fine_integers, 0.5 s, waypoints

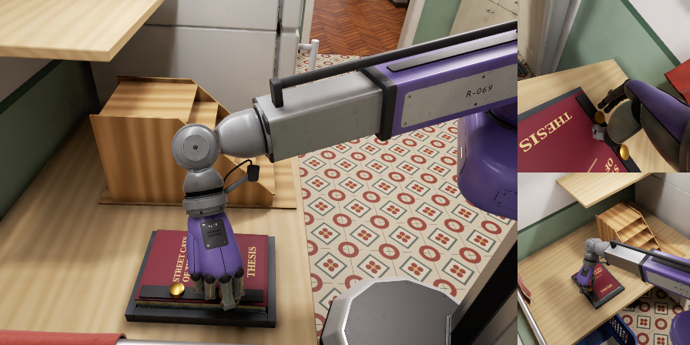R 455 465 63, 1 0 -100, -68 74 -1, 32, tips 15 24 122, 24 71 123, 6 71 123, -9 32 78, -18 32 70. Base. Camera 288 774 576, 29 -73 -62, -92 -40 4
45508,46506,6267,-11336,29162,-33,3163,1482,2434,12167,2376,7091,12277,645,7104,12276,-879,3151,7844,-1842,3202,6996,0,0,0

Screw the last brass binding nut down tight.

45552,46539,6326,-23355,21027,-23,2253,1482,2934,12167,2376,6690,12277,646,6604,12276,-882,3145,7824,-1832,3217,7035,28,7,-1
